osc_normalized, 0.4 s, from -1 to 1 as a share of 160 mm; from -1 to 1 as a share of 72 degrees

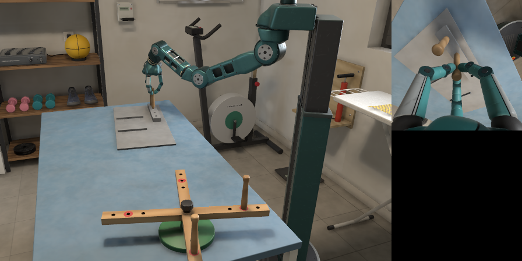R 646 -247 123, 1 0 -100, -77 64 -1, 8, tips 0 -12 151, 10 6 151, -11 7 151. Base. Camera 133 1463 673, 15 -91 -40, -99 -17 2

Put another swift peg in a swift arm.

[0.022, 0.243, 0.278, 0.003, 0.003, 0.040, 0.79, 0.000, 0.000, 0.000, 0.000, 0.000, 0.000, 0.000, 0.000, 0.000, 0.000, 0.000, 0.000]
